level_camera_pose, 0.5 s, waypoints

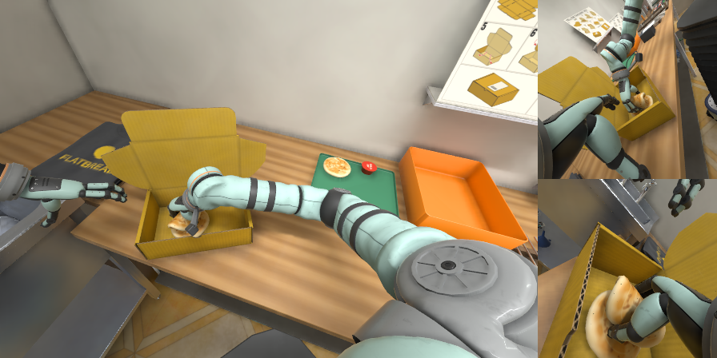R -195 523 327, 0 100 0, -92 0 39, 33, tips 13 11 105, 18 56 106, 3 58 105. L -356 405 264, 8 100 4, -89 8 -46, 81, tips 13 31 89, 18 -110 90, 4 -110 91. Base. Head -32 40. Camera 1372, 5 72 69, 100 -7 0
R451631332500600500408500539033t500500500i500500500m500500500 L411601316508600504411508454081t500500500i500500500m500500500 B500500500 E500500

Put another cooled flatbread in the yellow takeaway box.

R451631332500600500408500539081t498461488i500549487m500547490 L411601316507600504411508454081
